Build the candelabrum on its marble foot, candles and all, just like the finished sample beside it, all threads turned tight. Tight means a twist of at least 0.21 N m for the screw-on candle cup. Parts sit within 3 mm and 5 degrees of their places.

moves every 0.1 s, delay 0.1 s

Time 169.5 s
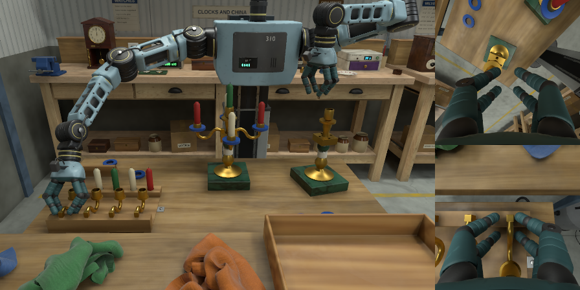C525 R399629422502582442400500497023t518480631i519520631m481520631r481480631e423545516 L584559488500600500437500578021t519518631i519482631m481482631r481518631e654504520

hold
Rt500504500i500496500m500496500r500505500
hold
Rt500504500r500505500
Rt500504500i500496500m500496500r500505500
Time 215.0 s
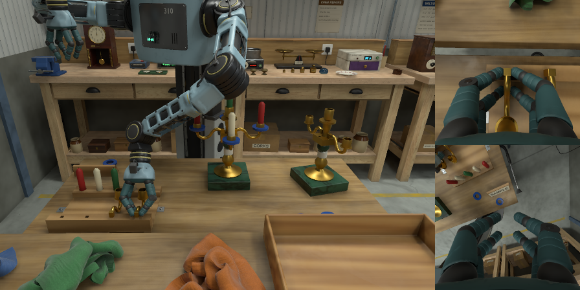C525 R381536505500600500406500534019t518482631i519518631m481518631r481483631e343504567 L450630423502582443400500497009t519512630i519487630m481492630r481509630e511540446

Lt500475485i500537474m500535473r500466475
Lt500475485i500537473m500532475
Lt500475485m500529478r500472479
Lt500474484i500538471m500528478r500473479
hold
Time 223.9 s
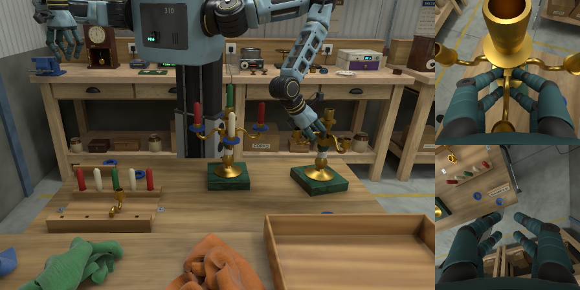C525 R382536505500600500406500534019t518482631i519518631m481518631r481483631e343504567 L585596480559578523532503405014t519515629i519486630m481489630r481508628e582492503

Lt500501501
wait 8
L497496500
L493491499
L489485497i500499500m500494500r500504501
L484480495t500499500i500498500r500505501
L476471491m500495500r500504501
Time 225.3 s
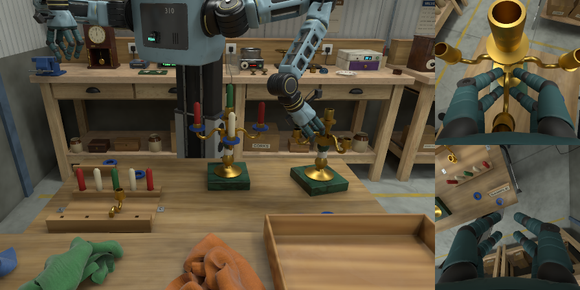C525 R382536505500600500406500534019t518482631i519518631m481518631r481483631e343504567 L582592479558578523532503405015t519516630i519485630m481486631r481511629e582491504

L470464485500501500500t500500501r500504501e500500504
L464459473500502500500t500501501i500498501r500504502e502508496
L462459462500504500500t500502501e503517483
L461466449499506500500r500503501e501524464
L463475441499509500500t500503500i500497500m500499500r500504500e497526451
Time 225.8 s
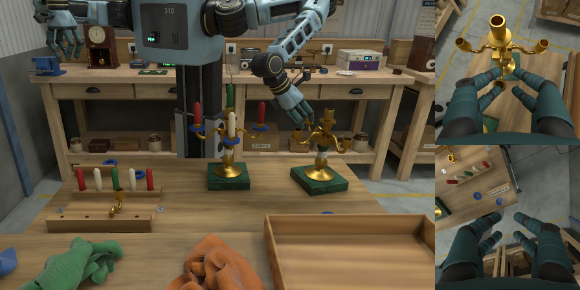C525 R382536505500600500406500534019t518482631i519518631m481518631r481483631e343504567 L567575465559578520528503404019t519517631i519483631m481482631r481516631e582495500

L464487435499512501500t500503500r500504500e491526442
L464497434499515501500i500498500e486526441
L462506436499518501500m500499500
L458513439499521501500
L452519446499525501500
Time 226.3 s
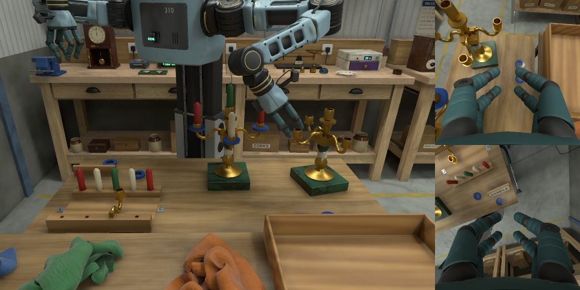C525 R382536505500600500406500534019t518482631i519518631m481518631r481483631e343503567 L553573439561579508509503400024t519520631i519480631m481480631r481520631e578504480

L446523454499528502500
L439526465498531502500
L434526475498533502500
L430526485499533502500
L429526491499533502500
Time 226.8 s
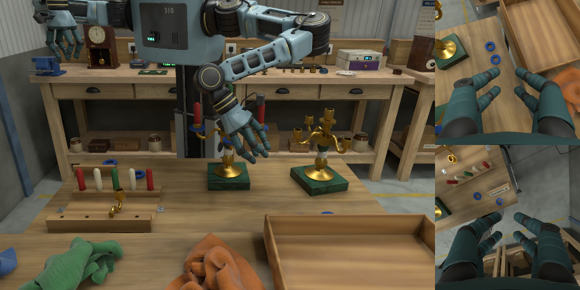C525 R382536505500600500406500534019t518482631i519518631m481518631r481483631e343503567 L528584421557580481467502406024t519520631i519480631m481480631r481520631e565515460

L428526497499533502500
L427526501499532502500e458523477
L427526504500531501500e454520478
L427525506500530501500
L428525507500529501500
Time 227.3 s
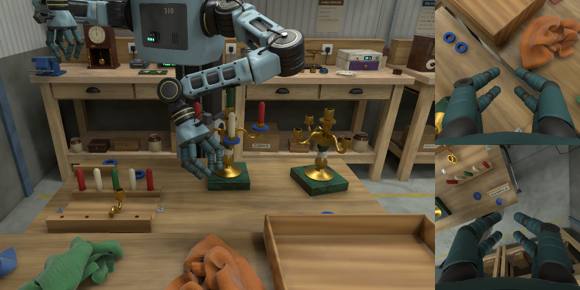C525 R382536505500600500406500534019t518482631i519518631m481518631r481483631e343504567 L493596419540580456424502435024t519520631i519480631m481480631r481520631e543527447

L428525508500529502500
L428525508500528502500
L428525508500527502500
L428526508501525502500
L429526507501524502500
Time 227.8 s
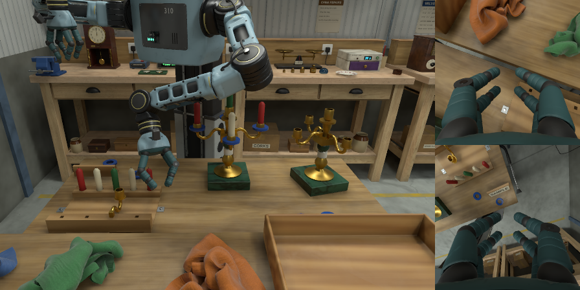C525 R382536505500600500406500534019t518482631i519518631m481518631r481483631e343504567 L461607421519581445405501470024t519520631i519480631m481480631r481520631e522535444

L432525505500522501500
L437524503500520501500
L450519502500515501500
L464514501500511502500
L481507501
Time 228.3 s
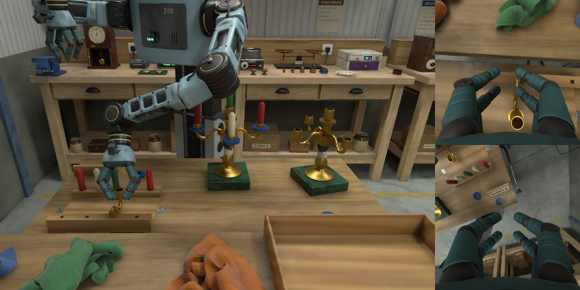C525 R381536505500600500406500534019t518482631i519518631m481518631r481483631e343504567 L435617422504582442400501495024t519520631i519480631m481480631r481520631e503541448

L492503500
hold
hold
hold
hold
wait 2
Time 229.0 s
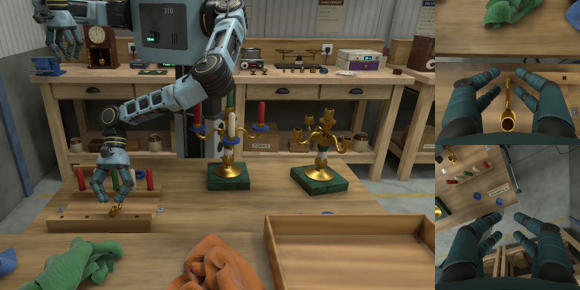C525 R381536505500600500406500534019t518482631i519518631m481518631r481483631e343504567 L433618422501582442400500498024t519520631i519480631m481480631r481520631e502541448

L502500500
hold
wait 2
L500506502
L500514504501501500500
L500523504e489504505
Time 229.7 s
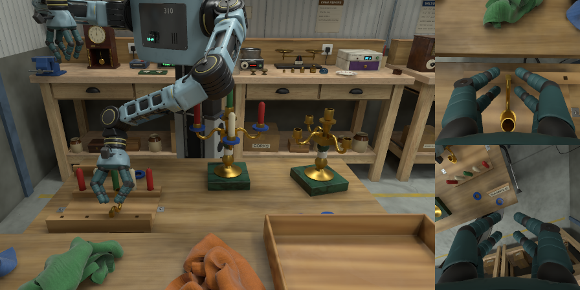C525 R381536505500600500406500534019t518482631i519518631m481518631r481483631e343504567 L433619422501582442400500498024t519520631i519480631m481480631r481520631e502541448

L501527503e486503506
L500524502500500500500e486504506
L501518501
hold
hold
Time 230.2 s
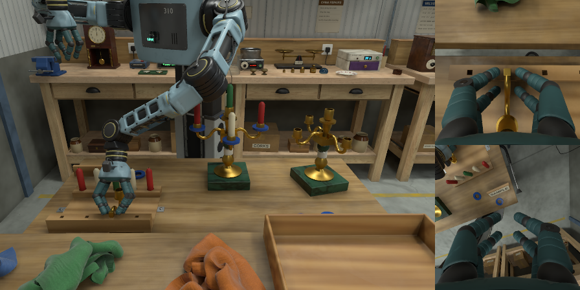C525 R381536505500600500406500534019t518482631i519518631m481518631r481483631e343504567 L433629423501582443400500498024t519520631i519480631m481480631r481520631e497543451

hold
L501500500t500496500i500504500m500505500r500496500
hold
Lt500496500i500505500m500505500
Lt500496500i500504500m500505500r500496500
Lt500496500i500504500m500505500r500496500
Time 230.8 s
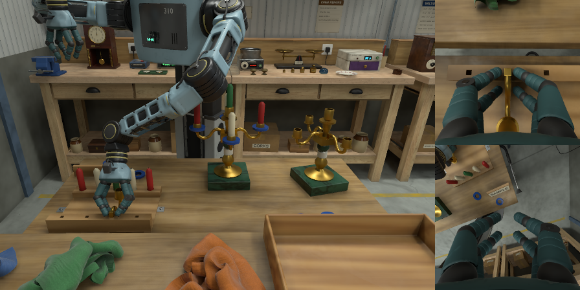C525 R381536505500600500406500534019t518482631i519518631m481518631r481483631e343504567 L433630423501582443400500498017t519516631i519484631m481484631r481517631e497544451

Lt500496500i500504500m500505500r500496500
Lt500496500i500504500r500496500
Lt500499500i500501500m500501500r500498500
Lt500489495i500517492m500516492r500485493
Lt500480489i500531481m500530481r500471483
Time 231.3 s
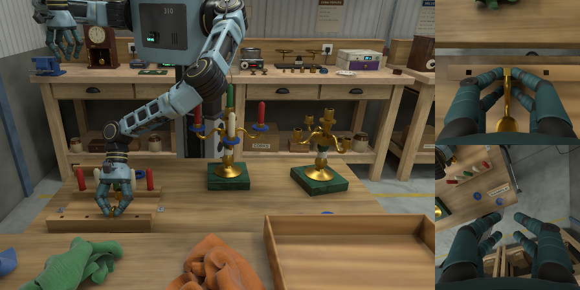C525 R381536505500600500406500534019t518482631i519518631m481518631r481483631e343504567 L433630423501582443400500498010t519512631i519487631m481490631r481512631e497544451

Lt500476485i500536475m500533476r500468478
Lt500477487i500535477m500527481r500473482
Li500534476m500524483r500477484
Lt500477486i500536474m500526481r500476483
Lt500476486i500537473r500476482
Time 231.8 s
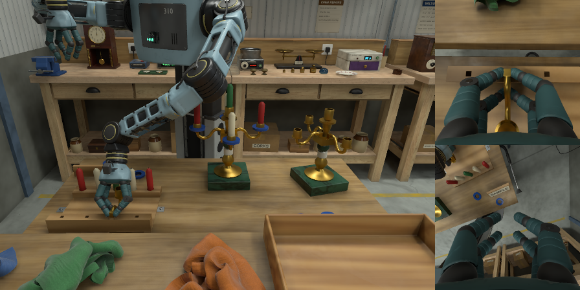C525 R381536505500600500406500534019t518482631i519518631m481518631r481483631e343504567 L433630422501582443400500498005t518510630i519489630m481497628r481504627e497544451

hold
L501497503i500537472m500527480r500475481
L501492503
L501485504
L501478504
L501473504
L504464504500503500500
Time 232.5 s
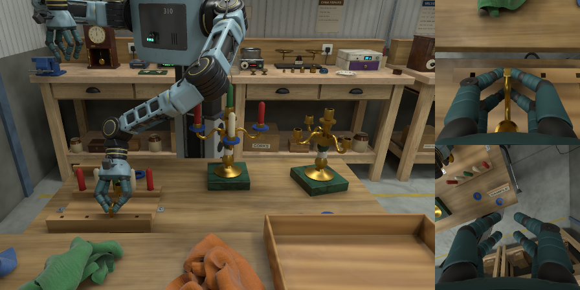C525 R381536505500600500406500534019t518482631i519518631m481518631r481483631e343504567 L433624423501582443400500498005t518510630i519489630m481497628r481503627e499541449

L512456503499508500500i500537473m500529477r500474480
L526449502498520500500m500531475
L541447503498532500500
L556450505497542500500
L565456508497548501500
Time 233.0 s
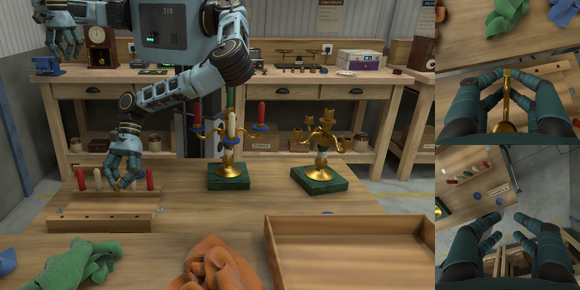C525 R381536505501600500406501534019t518482631i519518631m481518631r481483631e343504567 L442606424485580442403500525005t518510629i519489630m481495630r481503627e514531442

L571461511497550502500
L571465514498549502500
L564469514498542502500
L555472512499535503500
L551473510499529503500
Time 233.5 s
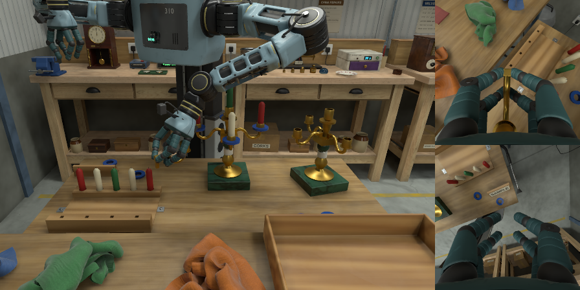C525 R382536505501600500406500534019t518482631i519518631m481518631r481483631e343504567 L470590429449578464442501582005t518510629i519489630m481494630r481503627e562513457

L554471509499525503500e544491572
Re501497500 L560468510499523503500e534489573
L565466510499519503500i499537472m500533474r500473479e525489572
L567465510499516503500e517498571
L564465510499512503500e509506565
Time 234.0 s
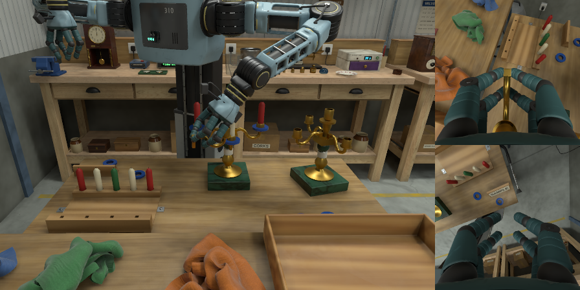C525 R382536505500600500406500534019t518482631i519518631m481518631r481483631e343503567 L496578434437576483474500596005t518510629i519489630m481494630r481503627e581509489

L558469509500510503500e504509553
L546476507500507502500
L533483504500505501500
L518491502
hold
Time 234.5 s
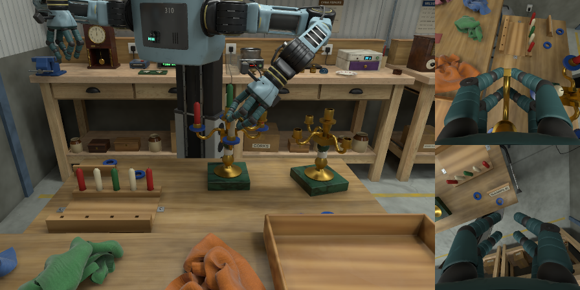C525 R382536505500600500406500534019t518482631i519518631m481518631r481483631e343503567 L517567437433574490485500599005t518510629i519489630m481494630r481503627e584511511

hold
L501499501
hold
B500500501
B497501510
B492502526
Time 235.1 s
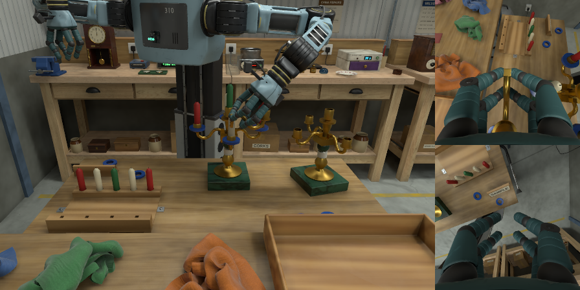C525 R382536504500600500406500534019t518482631i519518631m481518631r481483631e343503567 L518566437433574490486500599005t518510629i519489630m481494630r481503627e584511512

B487503544
B483504557
Lt501476486i499538472 B480505565
L501499502i499538472 B479505568
Li499538471 B480505566
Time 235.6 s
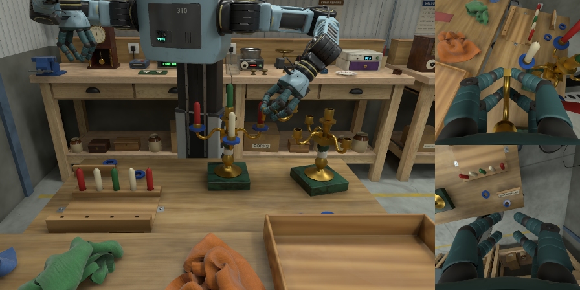C525 R398536495500600500401500516019t518482631i519518631m481518631r481483631e347503552 L544566454436574478468500595005t518510629i519489630m481494630r481503627e593511536

Li499538471 B482504559
Li499538471 B486503547
B491502531
hold
hold
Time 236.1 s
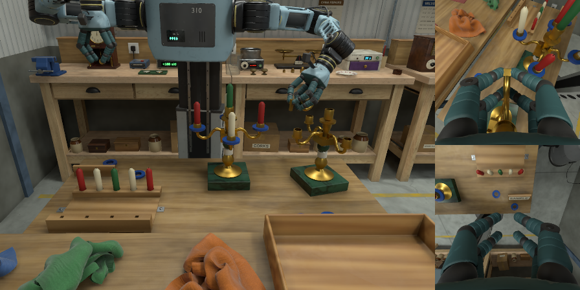C525 R413536490500600500400500499019t518482631i519518631m481518631r481483631e354503534 L565566475441573467452500588005t519510629i519489630m481495630r481504627e599511566

hold
hold
hold
hold
L508492501500496500500
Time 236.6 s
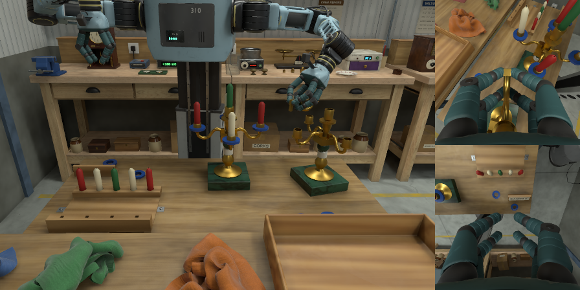C525 R413536489500600500400500499019t518482631i519518631m481518631r481483631e354503534 L564566474441574467452500588005t519510629i519489630m481495630r481504627e599511567

L516484499500490500500
L528470496500481500500
L537459494500473501500
L541448493500463501500
L540441492500456502500e484484525
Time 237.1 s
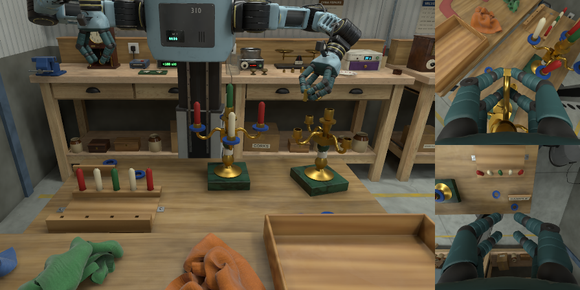C525 R413536489500600500400500499019t518482631i519518631m481518631r481483631e354503534 L577553471453573451428499569005t519510629i519489630m481495630r481504627e595509574

L534438491499450502500e483476524
L527440492499447502500e483466519
L518446493499445501500e487466512
L512452495498445501500e496479501
L508458497498444501500e511495484
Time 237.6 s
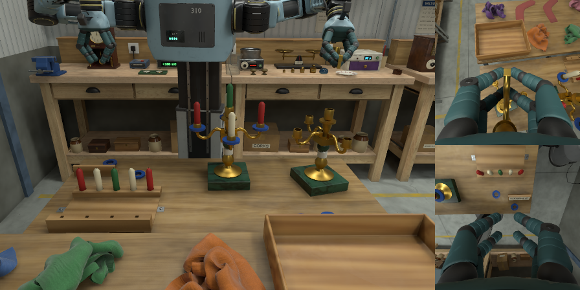C525 R413536489500600500400500499019t518482631i519518631m481518631r481483631e355503533 L589531467495573432400498505005t519510629i519489630m481495630r481504627e590498581

L507463498497443501500e524499466
L507467500497442501500e528487449
L506471501496443500500e526475437
L504475503497443500500e521470426
L502479505498443500500e513467423
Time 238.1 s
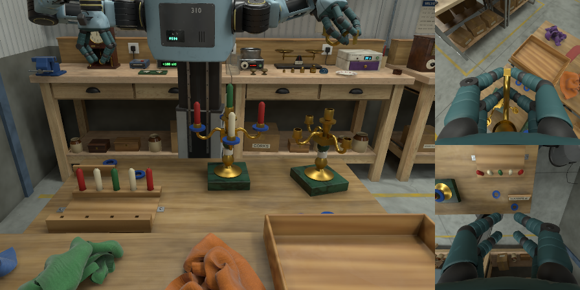C525 R413536489500600500400500499019t518482631i519518631m481518631r481483631e354503534 L593516467548571449430496428005t519510629i519489630m481495630r481504627e598493566

L503484507499443500500e501462428
L504488508499443500500e486451440
L505491510500443500500e470439453
L504492510500443499500e456433461
L504494510500444499500e451440463
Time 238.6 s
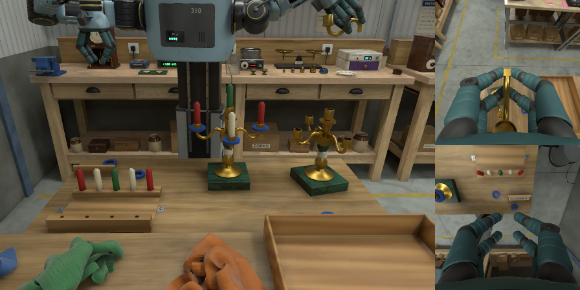C525 R413536489500600500400500499019t518482631i519518631m481518631r481483631e354503534 L596509471571571503509495401005t519510629i519489630m481495630r481504627e596473539

L504497509499444499500e461462462
L506501509499445499500e475483463
L509505510499445499500e481493465
L511510512500445499500e483496468
L511513513500445499500e484498469
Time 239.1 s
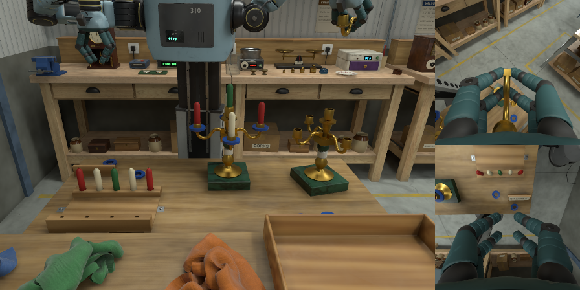C525 R412536489500600500400500499019t518482631i519518631m481518631r481483631e354503534 L598510476545570555581494442005t519510629i519489630m481495630r481504627e581457522

L511517513500445499500e490504471
L511521513500445498500e498510475
L511527513500445498500e508517481
L512533513500445499500e518523490
L513540513500444500500e526527498
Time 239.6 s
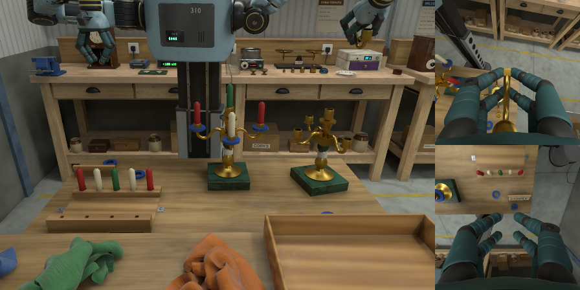C525 R413536489500600500400500499019t518482631i519518631m481518631r481483631e354503534 L602521482483569570595492531005t519510629i519489630m481495630r481504627e580462510

L514547514500444500500
L514556513501445500500
L513564512501446500500
L512571510501450500500
L511574508500454499500
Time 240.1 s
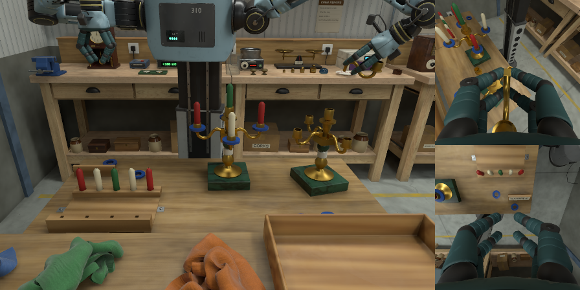C525 R413536489500600500400500499019t518482631i519518631m481518631r481483631e354503534 L607543486438568540547491588005t519510629i519489630m481494630r481504627e591473514

L510575506500459499500
L510575505500463499500
L509571503500469499500
L507565502500475499500
L505553501499481499500
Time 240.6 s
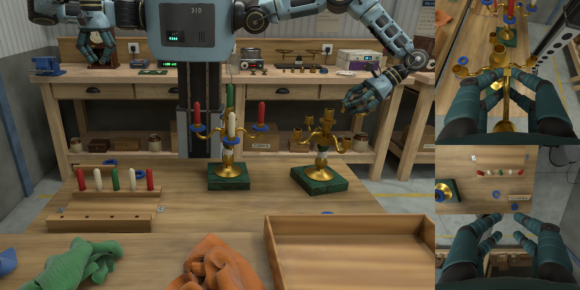C525 R413536489500600500400500499019t518482631i519518631m481518631r481483631e354503534 L612576487425567500491489599005t519510629i519489630m481494630r481504627e601491520

L503539501499487499500
L501522500499493498500
L500509500
hold
Lt500477487i499538470
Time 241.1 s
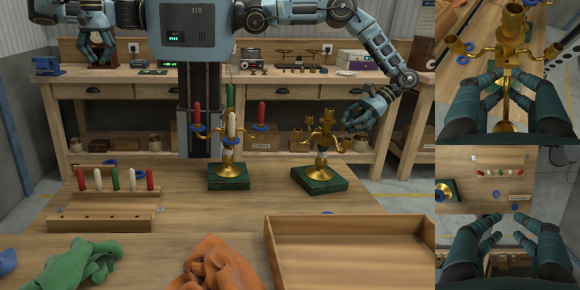C525 R413536489500600500400500499019t518482631i519518631m481518631r481483631e354503534 L613589487427567488475490596005t519510629i519489630m481494630r481504627e604502523

L499498501500500500500
hold
hold
L489499500493498498500
L479500499487496496500
L472500500483494494500
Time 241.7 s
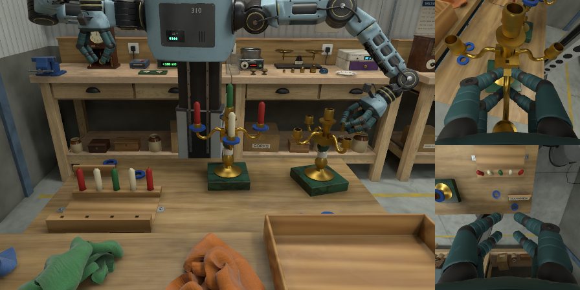C525 R413536489500600500400500499019t518482631i519518631m481518631r481483631e354503534 L612589486427567487475492596005t518510630i519489630m481494630r481503627e603501523

L473500500483494494500
L481501501488496496500
L491502501494498498500
L498503502
L500503501
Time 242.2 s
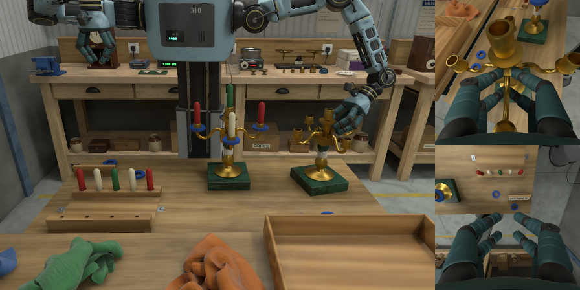C525 R413536489500600500400500499019t518482631i519518631m481518631r481483631e354503534 L603591485433567468468513594005t518510630i519489630m481495630r481504627e602491523

L500502502
L500501503
L500500504
hold
L500499502503500497500
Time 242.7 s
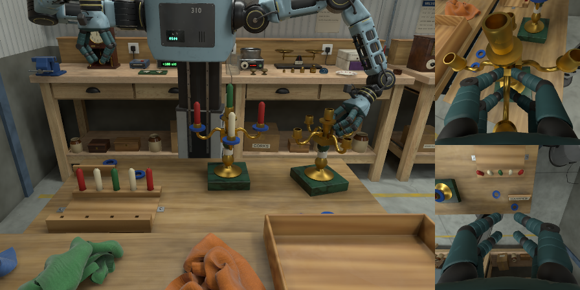C525 R413536489500600500400500499019t518482631i519518631m481518631r481483631e354503534 L603592486433567468468513594005t518510630i519489630m481494630r481504627e602491524

L499499501506501495500
L498499500508501493500
L498500499508501493500
L499500499506500495500
hold
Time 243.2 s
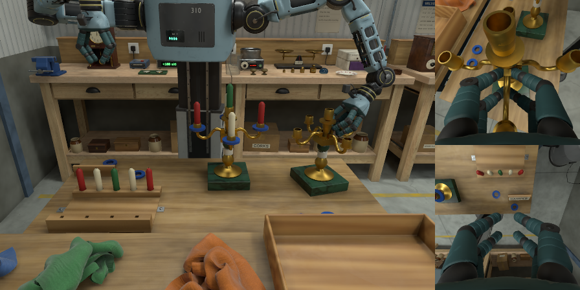C525 R413536489500600500400500499019t518482631i519518631m481518631r481483631e354503534 L603592485438574474469508595005t518510630i519489630m481494630r481504627e601488522

hold
hold
hold
L499500501503501498500
L498503500505501496500i499538469m500533473
L498506500505500496500
